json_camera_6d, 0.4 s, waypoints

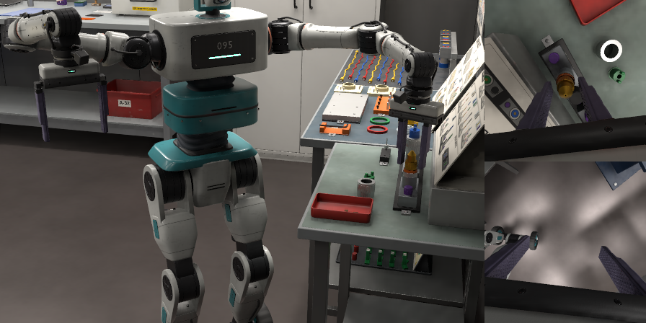R -397 -72 1611, 1 93 37, -89 17 -42, 128. L 445 0 1776, 1 93 37, -80 -22 56, 48. Base. Camera 771, -1 -93 -37
{"right": {"position": [-0.397, -0.072, 1.611], "rotation": [0.450, 0.327, -0.831, -0.893, 0.172, -0.416], "gripper": 0.128}, "left": {"position": [0.445, 0.000, 1.776], "rotation": [-0.601, 0.301, -0.740, -0.799, -0.218, 0.560], "gripper": 0.048}, "base": [0.000, 0.000, 0.000]}

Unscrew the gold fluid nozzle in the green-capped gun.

{"right": {"position": [-0.398, -0.072, 1.611], "rotation": [0.450, 0.327, -0.831, -0.893, 0.172, -0.416], "gripper": 0.128}, "left": {"position": [0.445, 0.002, 1.777], "rotation": [-0.601, 0.300, -0.741, -0.799, -0.215, 0.561], "gripper": 0.008}, "base": [0.000, 0.000, 0.000]}
